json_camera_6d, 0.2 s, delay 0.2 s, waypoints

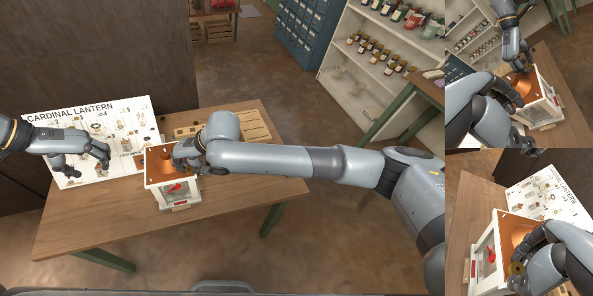R -101 64 621, 1 62 79, -93 -28 22, 16, tips 16 30 123, 25 63 124, 6 61 124, -13 40 60. L -324 48 504, 0 61 79, -87 38 -30, 45, tips 17 -16 123, 26 -77 125, 6 -77 125, -13 -40 66. Base. Head 1 53. Camera 1599, 0 -60 -80
{"right": {"position": [-0.101, 0.064, 0.621], "rotation": [-0.356, 0.738, -0.573, -0.934, -0.278, 0.223], "gripper": 0.016, "thumb": [0.016, 0.030, 0.123], "index": [0.025, 0.063, 0.124], "middle": [0.006, 0.061, 0.124], "ring": [-0.013, 0.040, 0.060]}, "left": {"position": [-0.324, 0.048, 0.504], "rotation": [0.484, 0.695, -0.531, -0.875, 0.382, -0.298], "gripper": 0.045, "thumb": [0.017, -0.016, 0.123], "index": [0.026, -0.077, 0.125], "middle": [0.006, -0.077, 0.125], "ring": [-0.013, -0.040, 0.066]}, "base": [0.000, 0.000, 0.000], "head": [0.016, 0.921]}

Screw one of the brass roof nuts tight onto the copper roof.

{"right": {"position": [-0.102, 0.063, 0.622], "rotation": [-0.958, 0.225, -0.180, -0.288, -0.761, 0.582], "gripper": 0.002, "thumb": [0.018, 0.043, 0.119], "index": [0.024, 0.054, 0.121], "middle": [0.006, 0.054, 0.121], "ring": [-0.013, 0.041, 0.057]}, "left": {"position": [-0.324, 0.049, 0.504], "rotation": [0.484, 0.696, -0.530, -0.875, 0.381, -0.299], "gripper": 0.045, "thumb": [0.017, -0.016, 0.123], "index": [0.027, -0.077, 0.125], "middle": [0.006, -0.077, 0.125], "ring": [-0.013, -0.040, 0.066]}, "base": [0.000, 0.000, 0.000], "head": [0.016, 0.921]}
